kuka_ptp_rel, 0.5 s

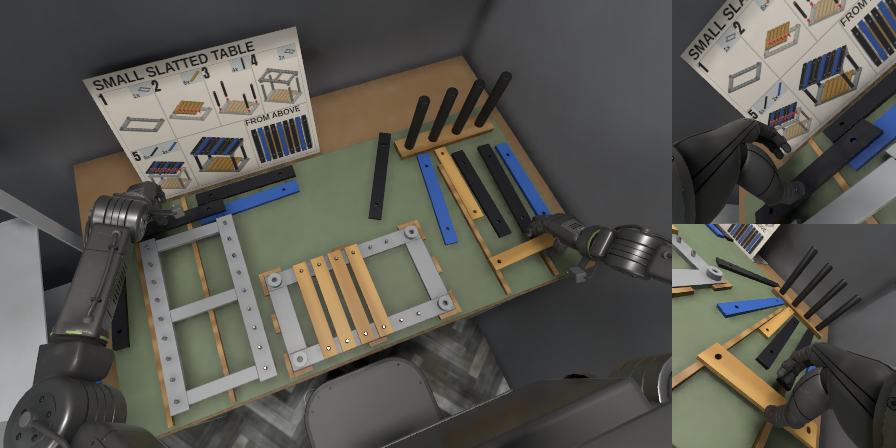R joints 87 108 -130 125 31 -24 48, 317 -419 73, 0 0 -100, 100 5 0, 37, tips 12 15 104, 20 65 106, 5 65 105, -8 34 55, -18 33 50. L joints 59 45 -67 69 53 -48 28, 655 318 98, 0 0 -100, -100 0 0, 38, tips 13 -14 104, 20 -65 105, 6 -64 105, -9 -34 55, -19 -34 49. Torso joints 820. Base. Camera 211 103 847, 35 -15 -92, -35 -94 2

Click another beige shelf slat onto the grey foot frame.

R: PTP_REL {A1 -0.08, A2 -4.51, A3 -5.35, A4 -3.41, A5 -14.29, A6 2.54, A7 15.23}
R: GRIP(36.8)
L: PTP_REL {A1 0.00, A2 0.12, A3 0.02, A4 0.20, A5 -0.01, A6 -0.06, A7 0.07}
L: GRIP(37.9)
